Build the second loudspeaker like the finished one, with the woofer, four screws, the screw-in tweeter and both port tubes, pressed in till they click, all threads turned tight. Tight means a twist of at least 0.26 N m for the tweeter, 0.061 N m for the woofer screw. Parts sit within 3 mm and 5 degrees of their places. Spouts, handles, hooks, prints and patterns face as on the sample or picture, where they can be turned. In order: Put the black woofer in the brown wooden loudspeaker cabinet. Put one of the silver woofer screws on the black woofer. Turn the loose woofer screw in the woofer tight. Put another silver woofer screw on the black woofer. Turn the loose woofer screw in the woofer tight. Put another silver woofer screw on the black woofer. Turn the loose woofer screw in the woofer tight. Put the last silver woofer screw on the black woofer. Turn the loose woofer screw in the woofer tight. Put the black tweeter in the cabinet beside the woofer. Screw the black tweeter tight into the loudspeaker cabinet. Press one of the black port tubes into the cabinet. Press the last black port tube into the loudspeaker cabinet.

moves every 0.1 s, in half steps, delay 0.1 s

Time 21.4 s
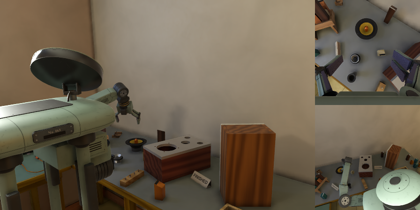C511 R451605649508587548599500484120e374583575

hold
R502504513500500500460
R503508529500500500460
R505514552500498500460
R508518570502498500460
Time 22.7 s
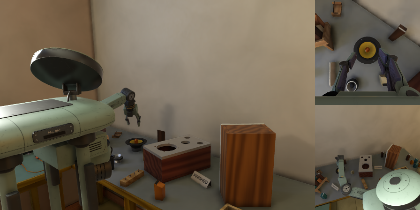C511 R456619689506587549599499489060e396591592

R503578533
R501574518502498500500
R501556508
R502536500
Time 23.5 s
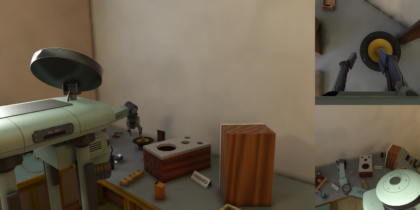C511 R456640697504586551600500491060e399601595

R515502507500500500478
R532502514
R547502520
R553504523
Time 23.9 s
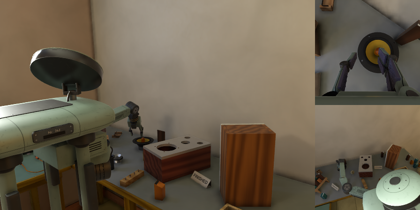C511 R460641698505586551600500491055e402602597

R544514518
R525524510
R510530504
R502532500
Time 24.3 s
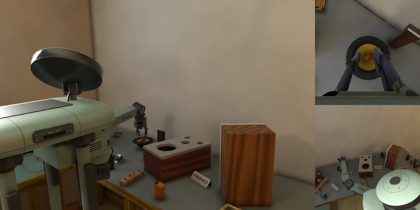C511 R469644702504586551600500491038e412603600

R500530500500502498500
R500528500
R498516500
hold
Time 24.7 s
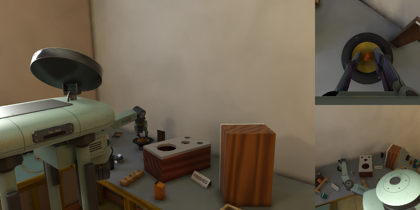C511 R469650702505586551600500490038e411606600

hold
hold
R502500500500500500462
hold
R500500500
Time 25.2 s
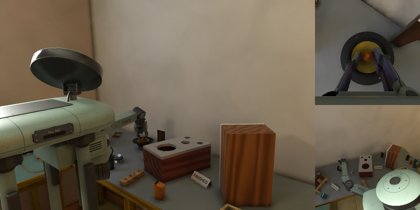C511 R469651702505586551600500490036e411607600

hold
hold
hold
hold
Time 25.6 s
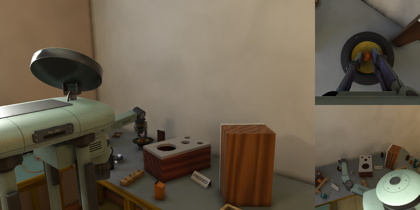C511 R469651702505586551600500490025e411607600

hold
hold
hold
hold
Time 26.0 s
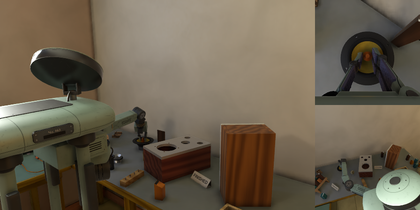C511 R469651702505586551600500490025e411607600

hold
R500484500
R500466500
R500434500502504500500
R500408498502506500500
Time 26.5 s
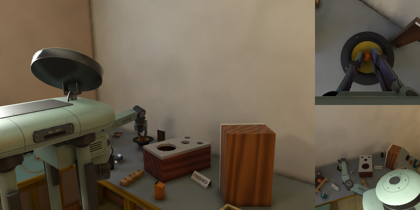C511 R469648702505586550599500490025e411606600

R500386498500508500500
R501384496500510500500
R503384492500514500500
R505392483500514500500
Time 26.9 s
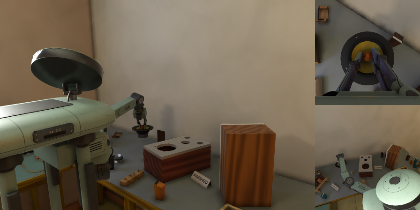C511 R469625702509587549598500483025e415596599

R514400464500514500500
R524414443502516500500
R531438422502516500500
R536462407500516500500
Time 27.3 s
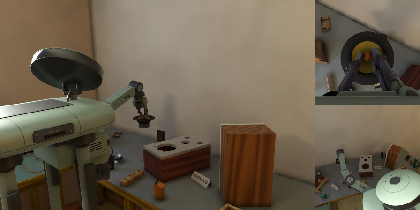C511 R473606693514587547596500471025e416586596

R537482401498518500500e449500487
R539494399498518500500e453504488
R539498399500518500500
R540496397500520500500
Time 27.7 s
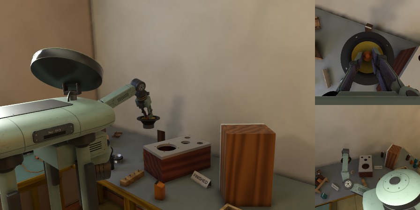C511 R482603672520587545591500459025e405584593

R540496397498518498500
R539498399500518498500
R539498401500518498500
R542496398500516498500
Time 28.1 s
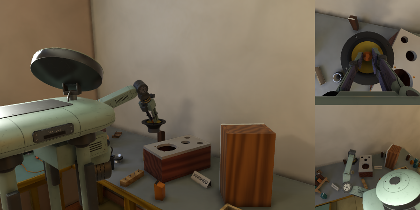C511 R490603650526587542584500446025e398584590

R539494399500514498500
R540494397500516498500
R539496401500514498500
R539500403502512498500
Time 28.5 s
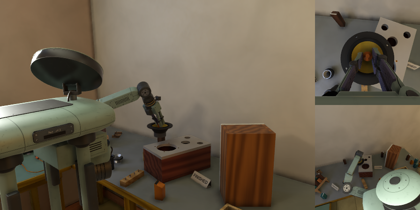C511 R499603628532586539578500437025e396582589

R535514413502510498500
R526526429500508500500
R515532458498506500500e505516509
R505528485500504498500
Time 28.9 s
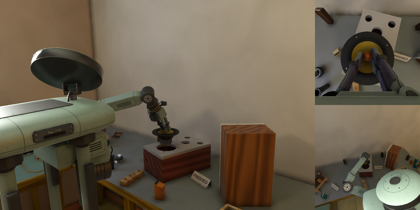C511 R506608611534586538573501432025e398581589

R500514498
hold
hold
hold
R498508500
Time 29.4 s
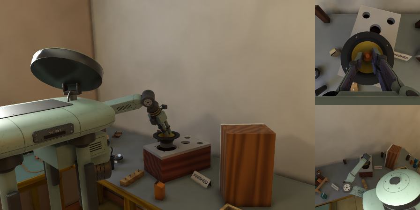C511 R507611610535586537572500431025e398583590

R498522498
R498538498
R500546498
R498546498
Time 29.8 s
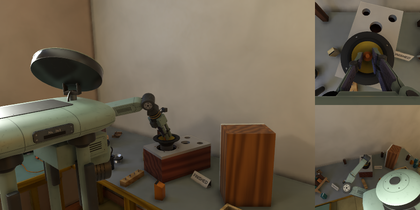C511 R507616610536586537572500431025e397586591

R498538498
R498524498
R498514498
R498506498
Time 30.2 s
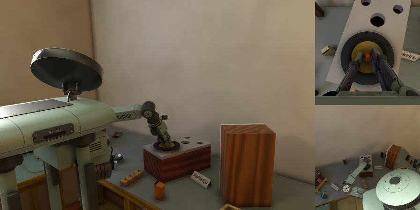C511 R507626610535586537572500431025e396590592

R498504498
R498502500
hold
hold
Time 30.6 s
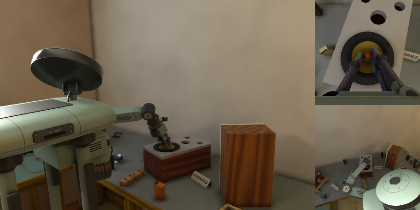C511 R507628610536586537572499431025e396591592

R500502500500500502511
hold
hold
hold
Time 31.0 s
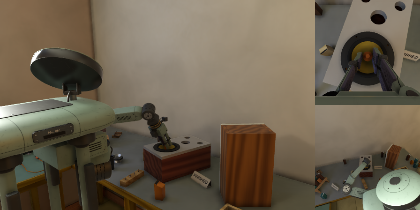C511 R507628610535586537572500431031e396591592

hold
hold
hold
R500486500
R500472500500498500484
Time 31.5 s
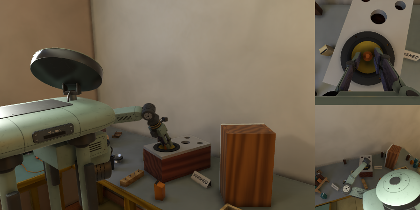C511 R507628610535586537572500431036e396591592

R498460498
R491456494498496500500
R465464480492490501500
R438476461487482502500
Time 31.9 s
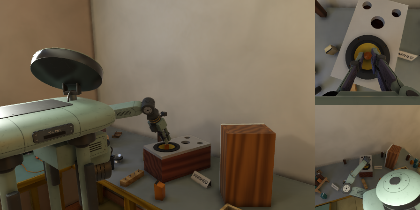C511 R505620609534586537574499433020e396587591

R419490450486476502500
R414498447486472502500
R411502448486466500500
R412502446486464500500
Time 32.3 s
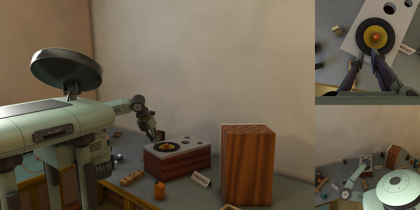C511 R487618598527590534585493449020e385585584

R412502444484462501500
R412504444479460505500
R412514446472462507500e454504458
R413526449466462510500
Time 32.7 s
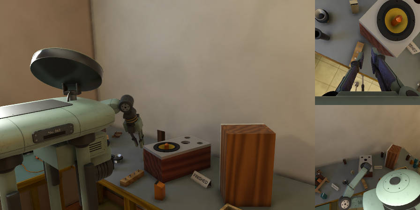C511 R468618586518594528596489476020e372584573

R425550455466462510500
R442572462470464509500
R462588475476466510500
R480594486482470509500
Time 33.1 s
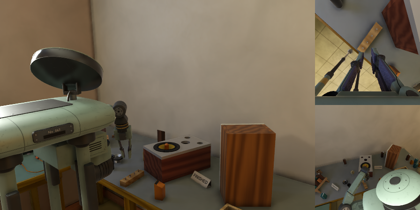C511 R454631577506599509600493505020e362588565

R491586492486478508500
R496570497491484507500
R500550500495492503500
R500530500
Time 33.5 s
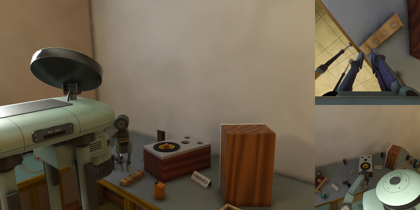C511 R452648576500600500598500521020e362591566

R500514500
R500504500
hold
hold
R500512500500500500496
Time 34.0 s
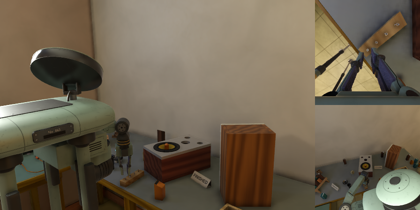C511 R452651576500600500598500521020e362592567

R500524500e499518506
R500526500
R500524498
R500520498
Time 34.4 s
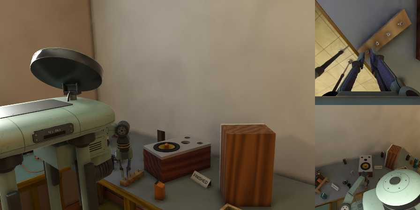C511 R452656576500600500598500521016e362595568

R502514500
R500508502
hold
R500500500
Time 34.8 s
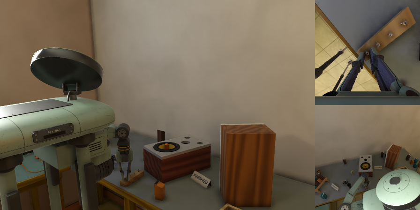C511 R452659576500600500598500521016e362596568

hold
R500500500500500500484
hold
hold
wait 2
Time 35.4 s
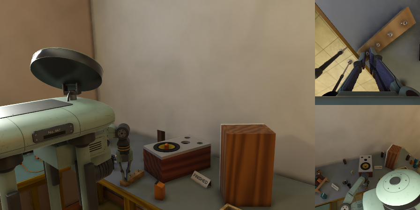C511 R452658576500600500598500521008e362596568

hold
hold
hold
hold
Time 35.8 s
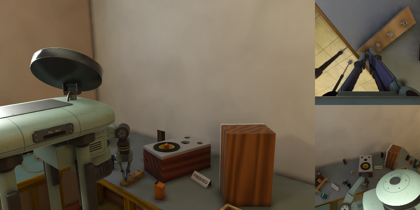C511 R452658576500600500598500521007e362596568

hold
R500486500
R500468500500498500500
R500446500500492500500
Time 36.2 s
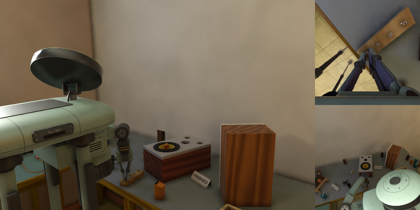C511 R452657576500600500598500521007e362596568

R500428500500486500500
R500412500500478500500
R502398500498472500500
R511394508498466500500
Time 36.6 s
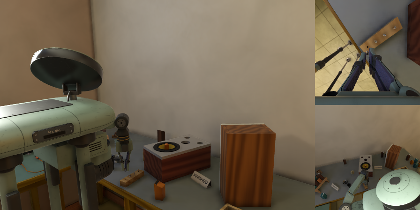C511 R452642576500600501595499531007e362588565

R521402520500464500500e533454510
R538418537500460502500e550484549
R556436554498458500500e568494568
R570462567500458500500e577500572
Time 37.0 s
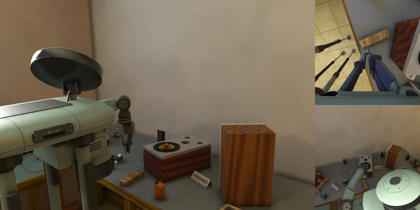C511 R456621580500600500583500556007e369578567

R575482572502458500500e580496564
R579496574502458500500e582498556
R580500577502460500500e583498551
R581502575502464498500e580494540
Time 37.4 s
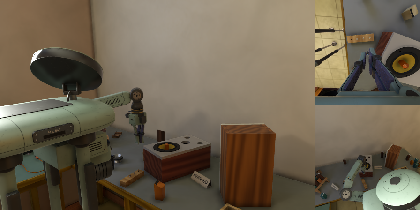C511 R472615595500600499562501579007e386578581

R577504572502468498500e576490531
R568516564502472498500e569496526
R554528554502478498500e553506521
R531534532502488498500
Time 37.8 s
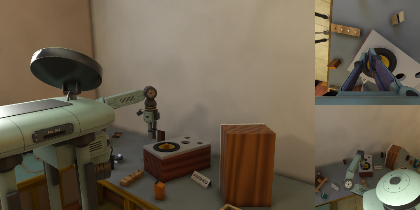C511 R488617610500600499541501591007e404576589

R512532514
R502520502502498500500
hold
hold
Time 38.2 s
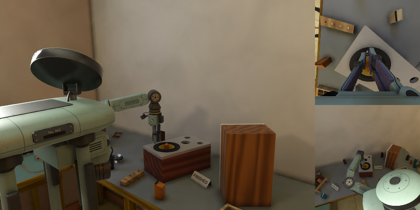C511 R492622614500600500536500593007e407578591

hold
R502508502
R502516502
R500518502
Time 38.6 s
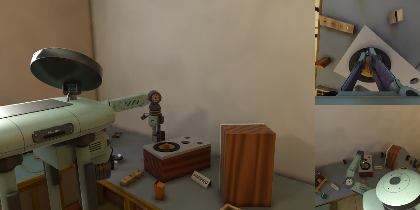C511 R493624614500600500535500593007e407579591

R500514500
R500512500
R500512500
R500512500
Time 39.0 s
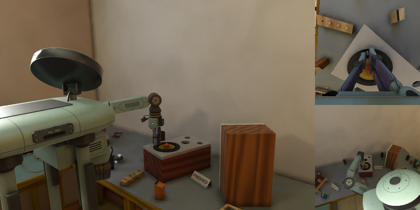C511 R493627614500600500536500593007e407580592

R500510500
hold
hold
R498504500500546500500
R496504497500594500500
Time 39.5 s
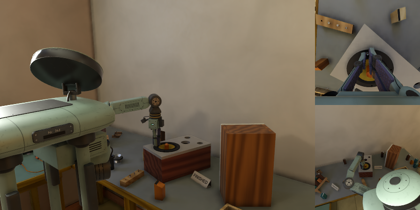C511 R493628614500600500535500593007e406581592

R496504497500612500500
R496504497500612500500
R494504499500614500500
R494504501500614500500e495512503
